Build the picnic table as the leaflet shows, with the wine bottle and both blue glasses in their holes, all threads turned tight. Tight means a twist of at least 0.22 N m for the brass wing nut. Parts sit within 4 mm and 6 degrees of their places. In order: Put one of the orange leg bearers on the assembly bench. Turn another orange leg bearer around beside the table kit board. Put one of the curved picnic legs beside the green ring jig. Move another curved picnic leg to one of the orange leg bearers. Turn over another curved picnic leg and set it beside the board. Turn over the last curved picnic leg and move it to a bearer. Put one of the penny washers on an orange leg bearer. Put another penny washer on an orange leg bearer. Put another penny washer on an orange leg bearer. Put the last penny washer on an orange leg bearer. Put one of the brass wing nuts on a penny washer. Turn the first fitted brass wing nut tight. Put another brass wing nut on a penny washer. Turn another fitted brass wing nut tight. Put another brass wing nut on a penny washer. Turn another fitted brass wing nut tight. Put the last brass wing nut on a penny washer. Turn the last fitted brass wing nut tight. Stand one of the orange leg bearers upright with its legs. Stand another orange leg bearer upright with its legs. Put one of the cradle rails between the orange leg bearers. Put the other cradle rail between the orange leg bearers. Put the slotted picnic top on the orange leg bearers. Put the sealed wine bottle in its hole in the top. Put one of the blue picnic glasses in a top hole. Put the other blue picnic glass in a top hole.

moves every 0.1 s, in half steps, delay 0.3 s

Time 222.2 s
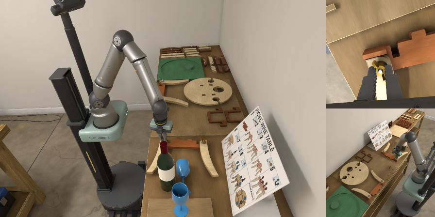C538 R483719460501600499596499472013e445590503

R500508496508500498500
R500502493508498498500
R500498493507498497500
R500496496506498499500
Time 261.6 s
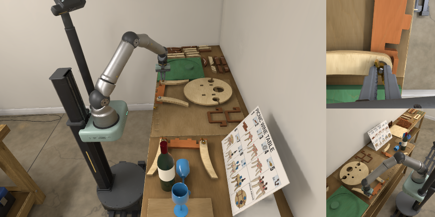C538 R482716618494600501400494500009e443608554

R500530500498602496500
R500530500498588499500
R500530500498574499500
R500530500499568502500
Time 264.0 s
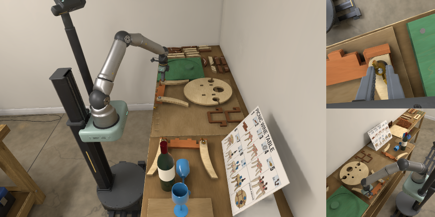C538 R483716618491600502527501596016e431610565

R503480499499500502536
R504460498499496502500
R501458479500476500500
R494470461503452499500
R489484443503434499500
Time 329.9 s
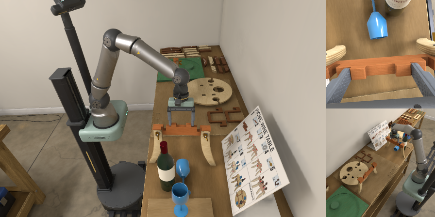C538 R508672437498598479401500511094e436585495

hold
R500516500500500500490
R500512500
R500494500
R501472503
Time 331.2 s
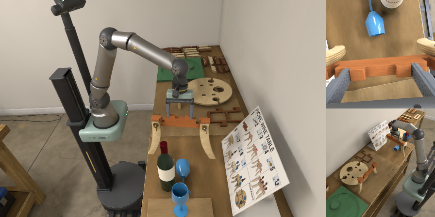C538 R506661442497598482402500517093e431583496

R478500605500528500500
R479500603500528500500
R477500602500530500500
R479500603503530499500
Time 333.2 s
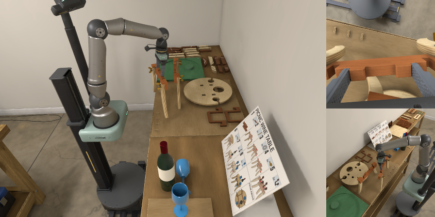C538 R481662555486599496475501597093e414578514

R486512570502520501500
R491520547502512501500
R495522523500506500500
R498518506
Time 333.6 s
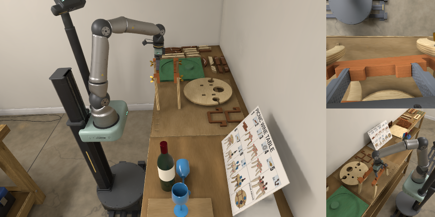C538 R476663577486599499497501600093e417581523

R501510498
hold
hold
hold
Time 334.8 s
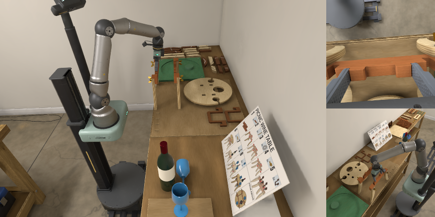C538 R475669584486599500503500600093e419582527

R500500500500500500510
R500500500500500500507
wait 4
R500500500500500500500
hold
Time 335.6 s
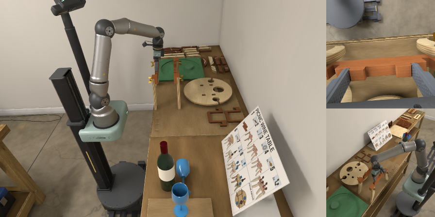C538 R475670584486599501503500600093e419582527

hold
R500496500
R500494500
hold
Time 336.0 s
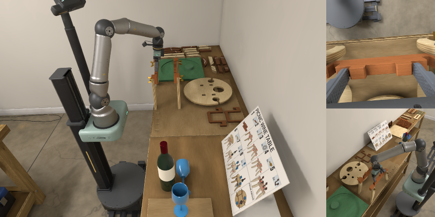C538 R475670584486599501503500600100e419582527

hold
hold
R499464497
R499436497
R498452499
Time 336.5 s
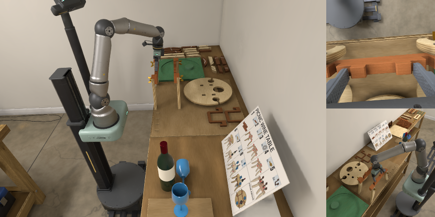C538 R475669584486599501503500600100e419582526

hold
hold
R500500500
R508500495498506499460
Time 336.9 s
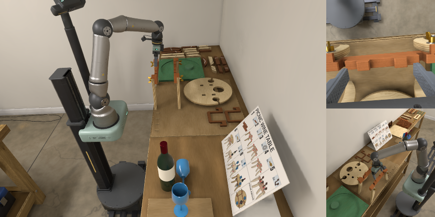C538 R475660583486599501503500600100e417581524

R541500474498532496460
R577500450497562491466
R594500439495574490500
R595500437495576490500
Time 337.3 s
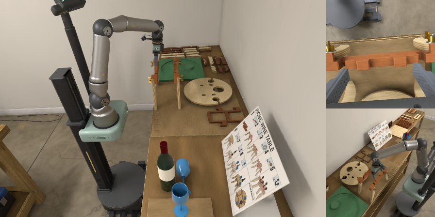C538 R476660583487599500504500600086e417581525

R595502437495576490500
R595500437496576488500
R594500439496576488500e531516518
R593500436498576489500
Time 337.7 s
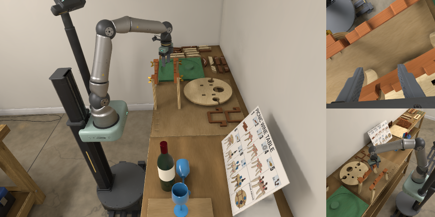C538 R494660571494600502554501584052e422582524

R594500439501576487500
R595500437504576486500
R594500439506576487500
R595500437508576488500
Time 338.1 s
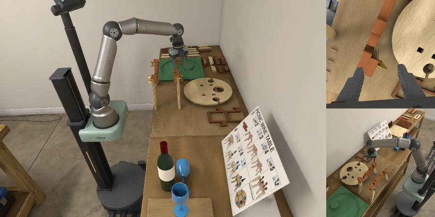C538 R516660557503600500592497540052e429586528

R595500437510576488500
R592504438511574486500
R586524444512568489500
R578548448512562489500
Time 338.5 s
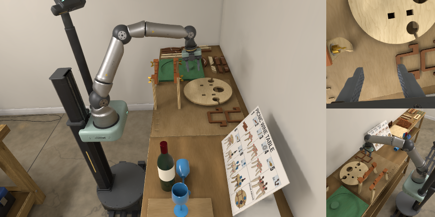C538 R537660544512599500598488482052e441592530

R569570456512554489500
R559584464513546491500
R554590464512542493500
R553590465512540493500
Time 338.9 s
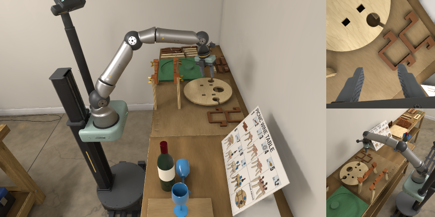C538 R556665531520598500574485434052e454602530

R552588467511540490500
R553590465511542490500
R553590465512542493500
R554590464512542493500
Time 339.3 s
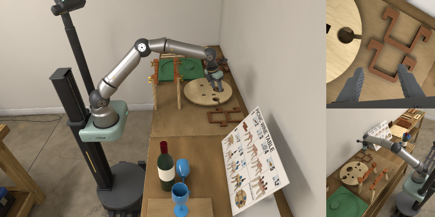C538 R569684523526597501546489412052e465613529

R554590464512540493500
R549582468512538493500
R529550481506524494500
R509516494
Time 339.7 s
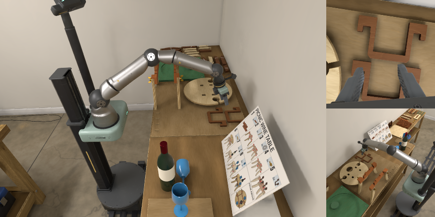C538 R581704515531595500515495401052e475627527

hold
hold
R511524502
R519544503
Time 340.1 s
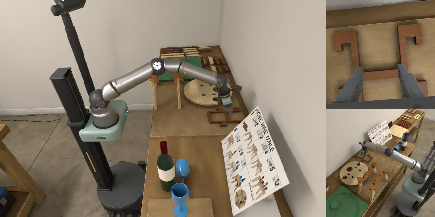C538 R588716510534594499496500400052e481638524

R519550500
R512536500
R507526500501498498500
R504518500
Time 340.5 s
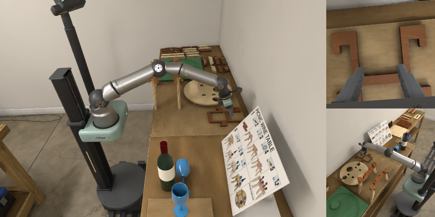C538 R590721511534594499497500400052e483643523

R500510500500500500500
R500502500
hold
hold
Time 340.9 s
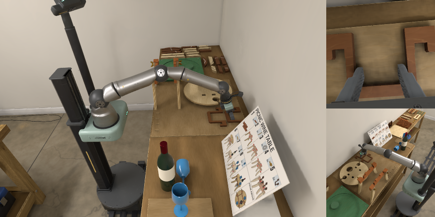C538 R592727511535594499497500400052e485648522

R499500497500500500521
hold
R499500497
R500496500
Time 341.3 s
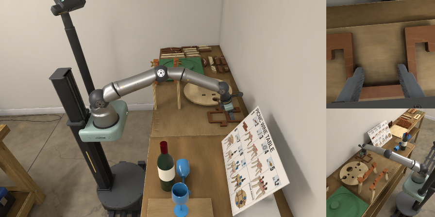C538 R592728511534594499497500400052e485648522

R500476500
R496456502
R475458498500494500500
R448470493500488500500
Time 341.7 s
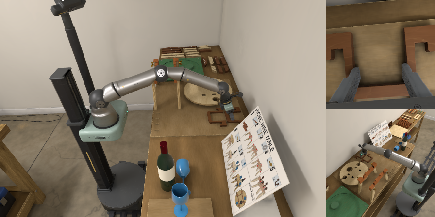C538 R592727510534594499497500400064e485648522

R419486489500484500500e456406520
R401498488500480500500e450404511
R393506486500478500500
R391508485499478502500
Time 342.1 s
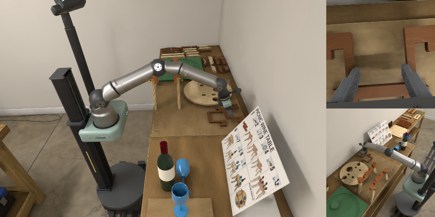C538 R586719509535594501502500400064e481636524

R391508485501478503500
R393508486501478503500
R394506484500478500500
R394506484500478500500
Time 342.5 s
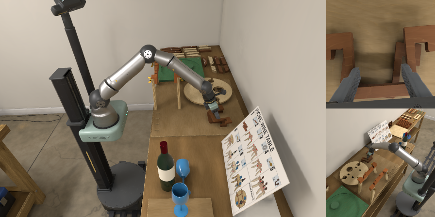C538 R563720506535594506518500402064e469616523

R395508482501478503500
R400510486501478503500
R415514488500482500500
R437520491500488500500
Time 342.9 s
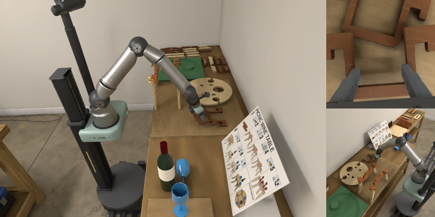C538 R539721503533594512534500406064e459601512

R466524494501492503500
R489524498
R498516499
hold
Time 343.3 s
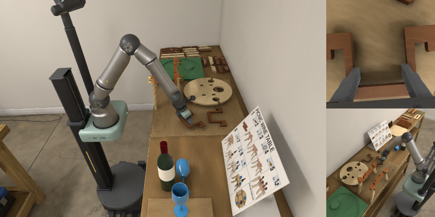C538 R521724500531594516546500411064e452595501

R500500500
hold
hold
R500500500500500500490
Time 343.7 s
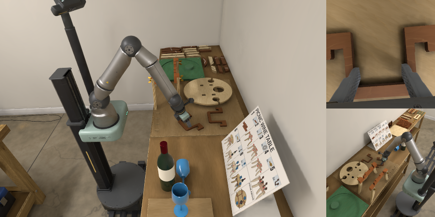C538 R519728500530594517548500412064e454596499

R500500500500500500490
R500500500500500500495
hold
R502500501499500502500
R507502504494500513500e512510544
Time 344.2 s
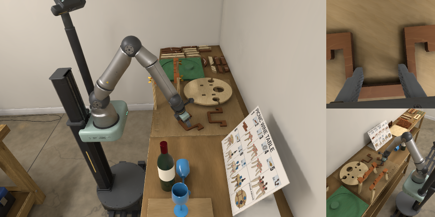C538 R519728500530594516548500412054e454596499

R512502508487500527500e523522579
R513502509482500536500e529534592
R515500507476500541500
R519498507472500547500
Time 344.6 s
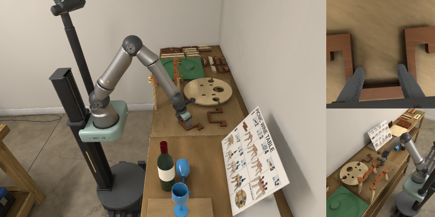C538 R520728500523596514548501412051e455597503

R520498510472500551500
R518498509471502553500
R518498509471502553500
R519498512473500554500
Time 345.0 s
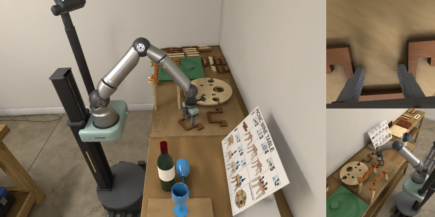C538 R524727502491599495548500412051e463608524

R520500510474500552500
R518502509476500549500
R510502506486500534500
R503502502496500514500
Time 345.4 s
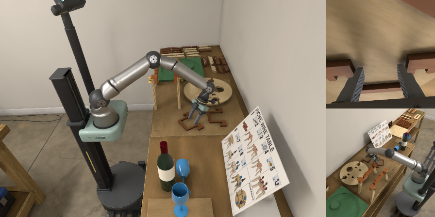C538 R529726505453585474548500412051e475631533

hold
hold
R500502500
hold
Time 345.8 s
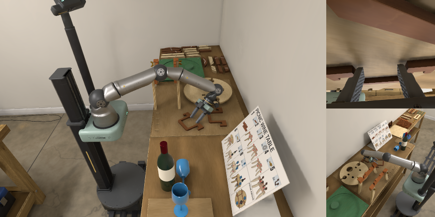C538 R531726506438571466548500412051e483651531

R500500500500500500522
R499500502
hold
R499500502
R499494502502498497500
